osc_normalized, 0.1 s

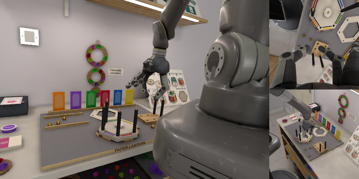R 386 -215 184, 5 1 -100, 100 -2 5, 27, tips 0 -26 176, 30 123 159, 0 25 178, -30 125 157. Base. Camera 38 386 351, 58 -78 -21, -78 -61 10

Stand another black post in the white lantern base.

[0.006, -0.138, -0.007, 0.000, 0.000, 0.000, 0.64, 0.000, 0.000, 0.000, 0.000, 0.000, 0.000, 0.000, 0.000, 0.000, 0.000, 0.000, 0.000, 0.000, 0.000, 0.000]
